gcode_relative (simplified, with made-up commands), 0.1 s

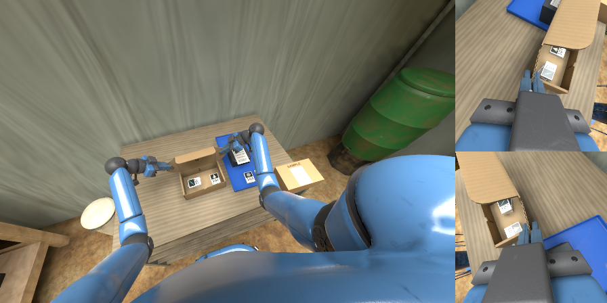R 609 -149 970, 20 71 -67, 96 -27 0, 7. L 594 147 971, 23 -70 -67, -95 -31 0, 6. Base. Head -17 52. Camera 102 -22 1631, 59 -18 -79, -29 -96 0

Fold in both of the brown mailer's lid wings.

T1 G91 G1 X0.0 Y0.0 Z0.0 A0.0 B0.0 C0.0 S0.3
T2 G91 G1 X0.0 Y0.0 Z0.0 A0.0 B0.0 C0.0 S0.1
